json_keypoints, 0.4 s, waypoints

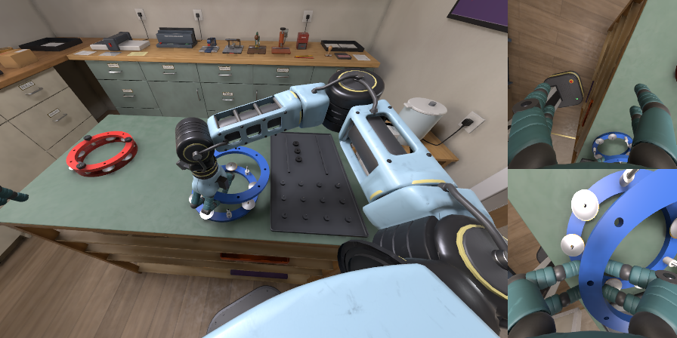R 402 -52 68, 2 -3 -100, 61 -79 4, 19, tips 19 -17 107, 19 19 108, -19 18 108, -19 -17 107. L 437 343 199, 0 0 -100, 98 -21 0, 112, tips 19 66 131, 19 -66 131, -19 -66 131, -19 66 131. Base. Head -26 49. Camera 124 -33 496, 59 -29 -76, -44 -90 0
{"right": {"points": [399.0, -47.6, 187.6, 390.1, -36.2, 66.8, 413.9, -67.3, 68.5], "thumb": [18.6, -16.8, 106.9], "index": [18.6, 18.6, 108.1], "middle": [-18.6, 18.1, 108.2], "ring": [-18.6, -17.0, 107.5]}, "left": {"points": [436.8, 343.2, 318.6, 501.1, 329.1, 198.6, 372.5, 357.4, 198.6], "thumb": [18.6, 66.1, 131.0], "index": [18.6, -66.1, 131.0], "middle": [-18.6, -66.1, 131.0], "ring": [-18.6, 66.1, 131.0]}, "base": [0.0, 0.0, 0.000], "head": [-0.460, 0.856]}

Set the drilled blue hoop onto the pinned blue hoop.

{"right": {"points": [398.1, -19.6, 176.6, 393.4, -15.4, 56.2, 408.3, -34.5, 57.4], "thumb": [18.6, -4.8, 99.4], "index": [18.6, -2.3, 90.2], "middle": [-18.6, -2.9, 89.2], "ring": [-18.6, 2.8, 91.1]}, "left": {"points": [436.7, 343.0, 318.7, 501.0, 328.9, 198.7, 372.4, 357.1, 198.7]}}
